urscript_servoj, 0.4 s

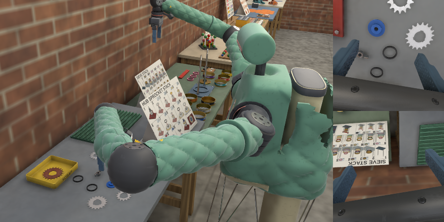R joints 142 78 -116 104 -73 112 -153, 609 -590 1261, 0 0 -100, 0 100 0, 110. L joints 113 58 -116 127 96 -78 56, 607 250 964, 0 0 -100, 17 99 0, 89. Torso joints 617. Base. Camera 188 1299 1738, 16 -88 -44, -98 -20 4
servoj([2.4862, 1.3529, -2.0221, 1.8073, -1.2812, 1.9543, -2.6748]) # right
rq_move(0) # right
servoj([1.9770, 1.0128, -2.0249, 2.2215, 1.6777, -1.3550, 0.9776]) # left
rq_move(49) # left
set_torso([0.617])
set_base([0.000, 0.000, 0.0000])

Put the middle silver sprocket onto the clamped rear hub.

servoj([2.4854, 1.3534, -2.0228, 1.8064, -1.2821, 1.9540, -2.6763]) # right
servoj([1.9045, 1.1119, -2.0935, 2.1698, 1.5644, -1.3022, 0.8502]) # left
set_base([0.000, 0.000, 0.0001])
